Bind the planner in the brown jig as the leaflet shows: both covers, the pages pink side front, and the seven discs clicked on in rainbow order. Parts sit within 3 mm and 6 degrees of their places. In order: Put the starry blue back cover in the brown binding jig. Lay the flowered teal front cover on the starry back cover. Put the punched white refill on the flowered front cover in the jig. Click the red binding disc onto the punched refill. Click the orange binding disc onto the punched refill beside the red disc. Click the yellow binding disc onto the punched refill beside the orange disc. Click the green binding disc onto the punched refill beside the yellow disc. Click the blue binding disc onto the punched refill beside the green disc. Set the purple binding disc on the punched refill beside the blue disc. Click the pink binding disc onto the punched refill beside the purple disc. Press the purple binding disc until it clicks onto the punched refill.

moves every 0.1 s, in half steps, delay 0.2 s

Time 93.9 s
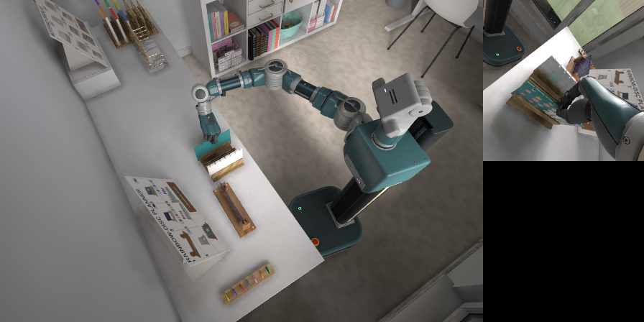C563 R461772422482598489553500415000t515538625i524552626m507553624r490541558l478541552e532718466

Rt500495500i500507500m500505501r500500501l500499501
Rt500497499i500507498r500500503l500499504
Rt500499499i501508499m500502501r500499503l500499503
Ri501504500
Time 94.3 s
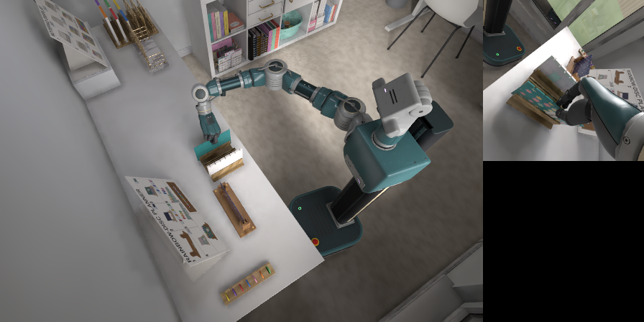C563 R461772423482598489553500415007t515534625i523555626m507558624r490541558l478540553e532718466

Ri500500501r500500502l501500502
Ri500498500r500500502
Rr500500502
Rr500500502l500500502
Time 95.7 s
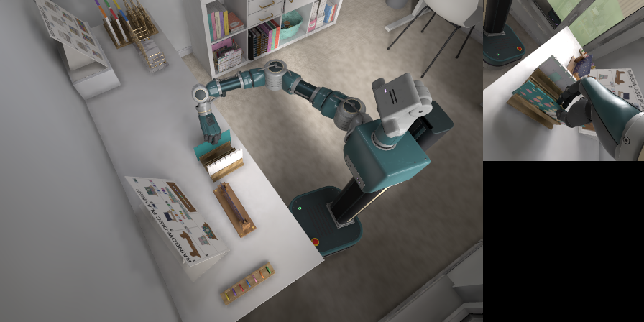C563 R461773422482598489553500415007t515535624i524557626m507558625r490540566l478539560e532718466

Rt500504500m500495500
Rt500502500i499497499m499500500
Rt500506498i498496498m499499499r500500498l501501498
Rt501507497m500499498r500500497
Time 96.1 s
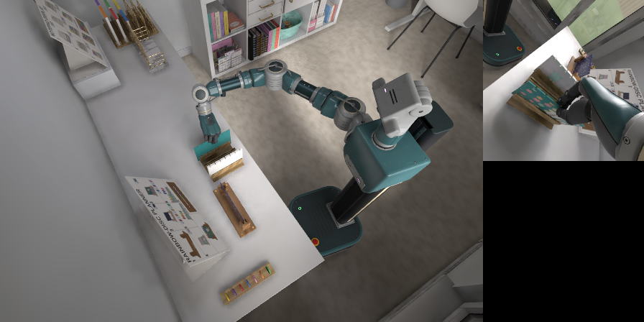C563 R461773423482598489553500415000t515538625i525552626m507552626r490540566l478539560e532718466

Rt501509497i499494498m500496498r500500497l501500497
R503494497t501508498m500496499r500500497l500500497
R504470499r500500497
R504450499r500500497l500500498
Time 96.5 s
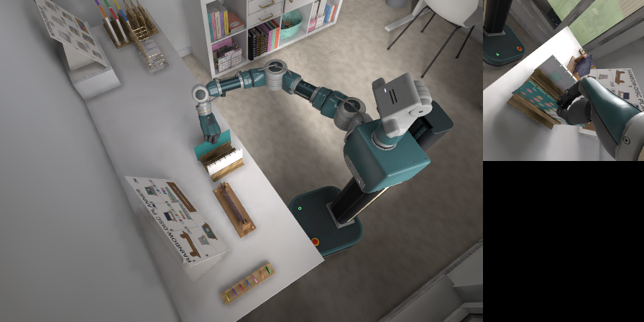C563 R461773423483598489553500415000t515539624i524552626m506553625r490540563l479539557e532718466

R504460499r500500497l501501498
R503482497
R501494499r500501498l500501498
hold
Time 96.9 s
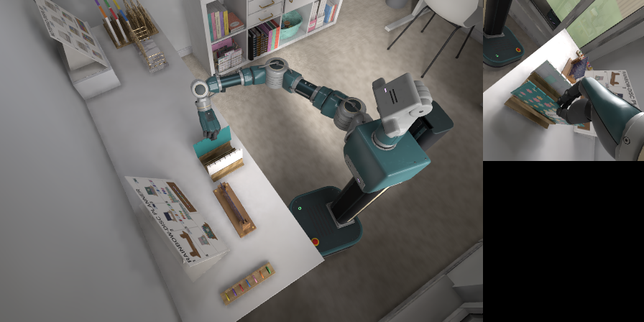C563 R461766423482598489553500415000t515539625i525552626m506552625r490540559l479540554e532716466

hold
Rr499502499
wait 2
R504462499
R504424499
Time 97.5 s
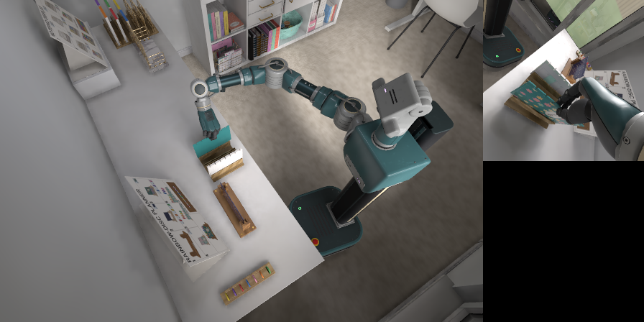C563 R461766423483598489553500415000t515539625i525552626m506552625r490542557l479541553e532716466

R504406499
R503410497e492468488
R503412497e491466487
R504418496500502500500e492468488
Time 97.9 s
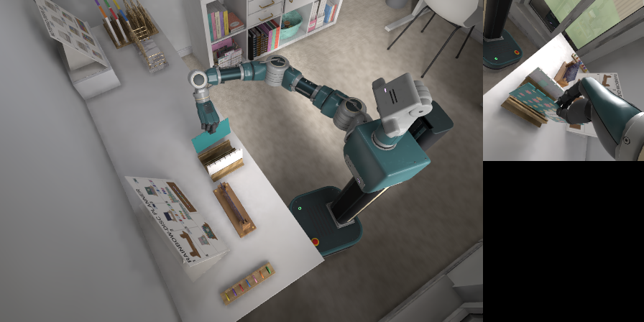C563 R461751423482598489553500415000t515539625i525551626m506552625r490542557l478541553e532712466

R511436485500510500500
R515456470500518500500
R522478456500528500500
R525492444500534500500
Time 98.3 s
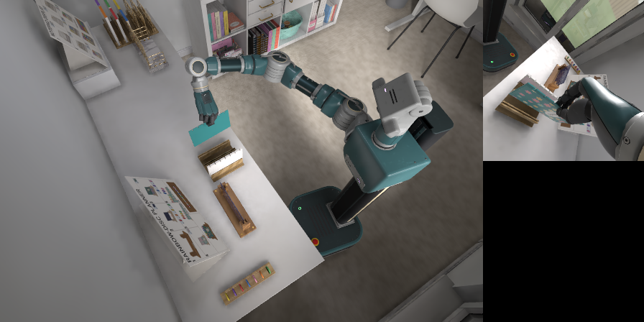C563 R462735420482598489549500413000t515539625i525551626m506552625r490542557l478541553e531706465

R527500440500536500500
R525502439499538501500
R527502440499538501500
R527500440499536501500
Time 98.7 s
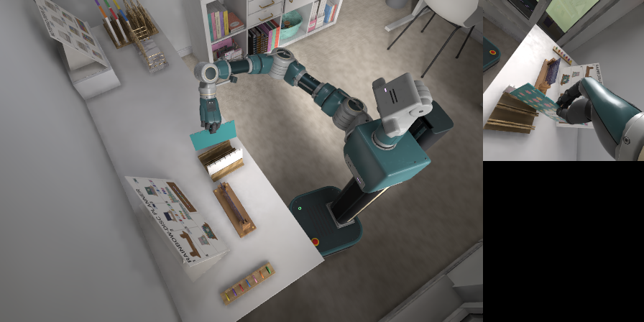C563 R466734409480598495526500403000t515539625i525551626m506552625r490542557l478541553e535706470

R527500440499536501500e511490509
R527500440500536500500e507488505
R525500442500538500500
R524502440499538501500
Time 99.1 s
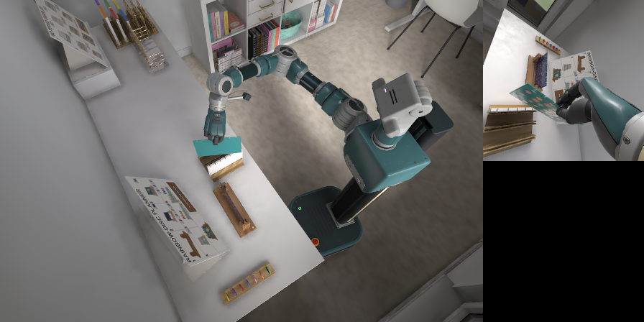C563 R471734397479598500499500400000t515539625i525551626m506552625r490542557l478541553e538706472

R524502440499536501500
R527500440499536501500
R527500440499538501500t502509497
R525500442500538500500
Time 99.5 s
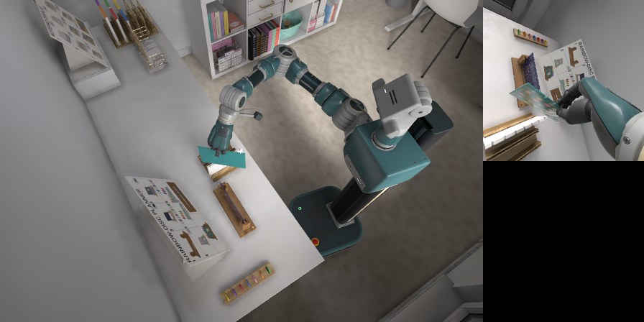C563 R476735384480598506472500404000t515539625i525551626m506552625r490542557l478541553e537704471

R524500440500538500500
R524500440499538501500
R524500440499538501500
R525500442500536500500
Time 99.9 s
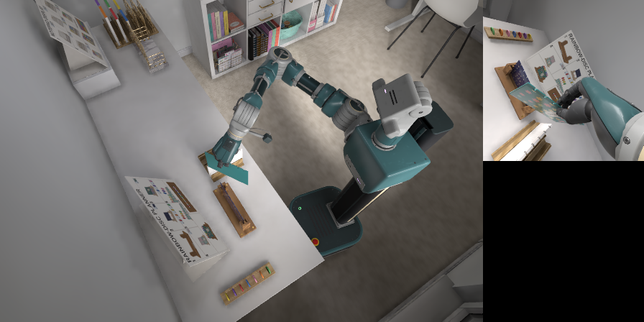C563 R481735372482598511446500416000t516539625i525551626m506552625r490542557l478541553e532700464

R525500439500536500500e466470436
R524500440499536501500
R523504446500534503500
R520516454500530500500
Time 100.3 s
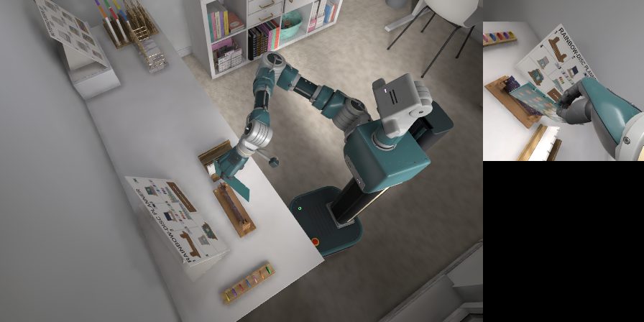C563 R486735359486598515426500433000t516539625i525551626m506552625r490542557l478541553e524695452

R513534469500520500500
R508552485500510500500
R504562496
R501562499e494526500
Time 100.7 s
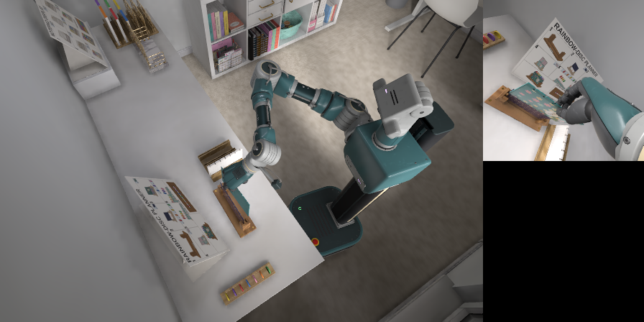C563 R489741351489598518415500448000t516539625i525551626m506552625r490542557l478541553e519693440

R501540499e497516500
R504514499e500504500
hold
hold
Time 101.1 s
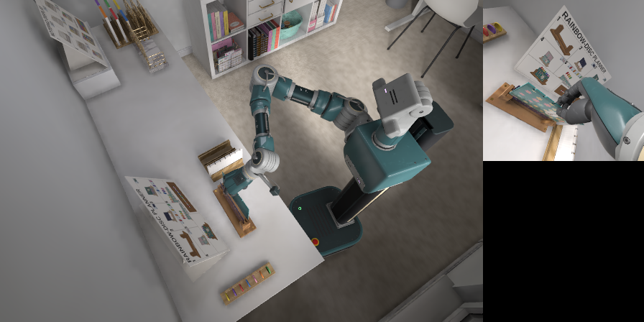C563 R489752351489598518414500449000t516539625i525551626m506552625r490542557l478541553e517698439

R501498499
hold
hold
hold
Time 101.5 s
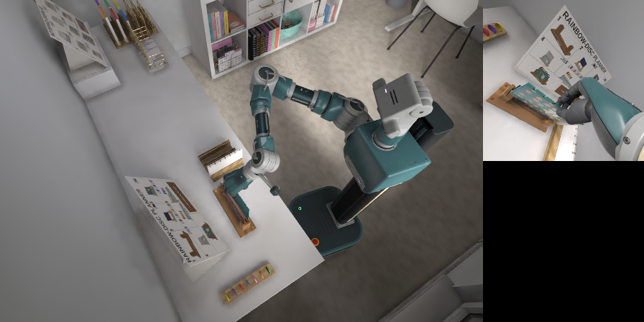C563 R489752351489598518414500449000t516539625i525551626m506552625r490542557l478541553e517698439

R496510493506504497500
R489518488509508495500
R492520488507506496500
R499514496
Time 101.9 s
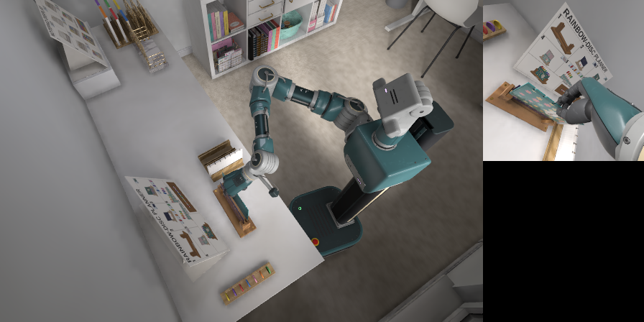C563 R488753350491598520413502450000t516539625i525551626m506552625r490542557l478541553e517698437

R503514500
R503514500
R503510497
hold
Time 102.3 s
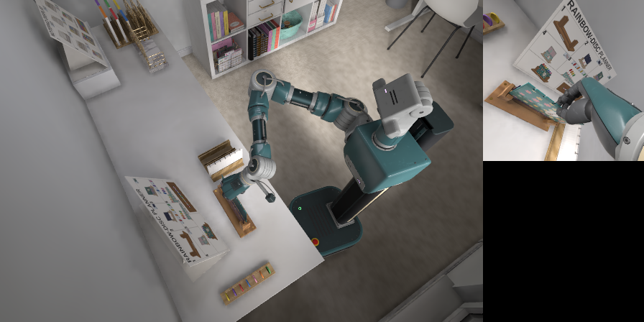C563 R487757349493597522412505452000t516539625i525551626m506552625r490542557l478541553e516699434

hold
R503498500
R503502500
R501518499
R503536497501500499500
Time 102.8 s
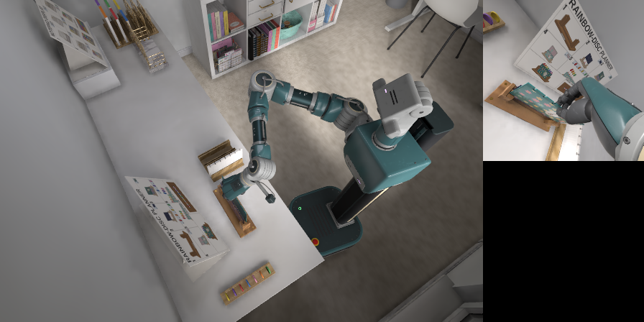C563 R487758349493597522412504452000t516539625i525551626m506552625r490542557l478541553e515700434

R500540497
R500536497
R501526499
R504516499t502507498i499497499
